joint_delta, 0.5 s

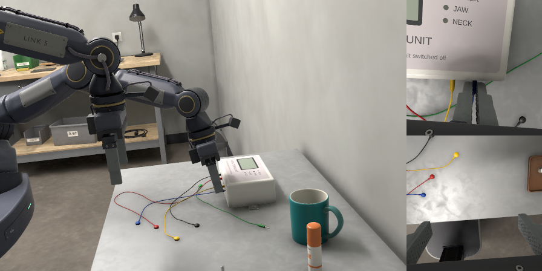R joints -19 23 -17 91 -15 69 8, 474 -227 195, 0 0 -100, 0 -100 0, 110. L joints -18 75 3 38 -18 62 26, 681 -38 48, 18 -17 -97, 0 -99 17, 5. Torso joints 475. Camera 605 -1104 491, 5 96 -27, 99 -8 -10

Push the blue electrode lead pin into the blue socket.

R501501500499500500499500 L501502499498499491499495
